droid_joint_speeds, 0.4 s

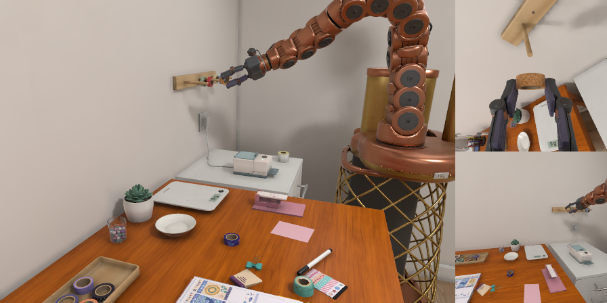R joints 87 3 -19 32 -31 -12 111, 179 -618 371, 24 -88 -41, -69 15 -71, 37. Torso joints 584. Camera 1359 -206 474, -90 -31 -29, -33 94 1

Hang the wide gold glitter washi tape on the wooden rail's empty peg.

[0.42, 0.12, 0.31, -0.19, -1.60, -0.04, 0.47, 0.67, 0.001]
